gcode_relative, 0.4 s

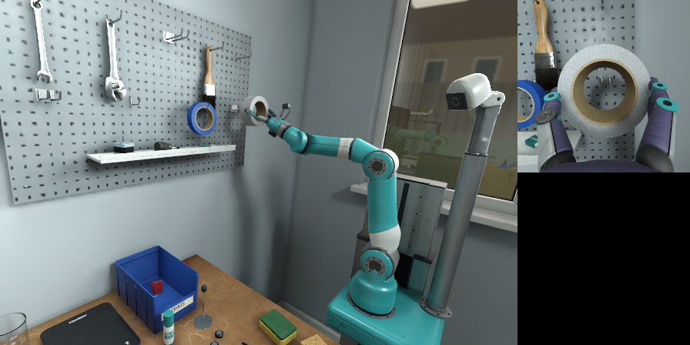R 84 -512 611, 1 -91 42, -100 -1 0, 106, tips 0 -62 122, 10 61 123, -10 61 123. Camera 896 167 623, -76 -61 -23, -64 77 7

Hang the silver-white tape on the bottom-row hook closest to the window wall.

G91 G1 X-1.7 Y-48.4 Z-2.3 A-0.6 B0.0 C0.0 S93.3
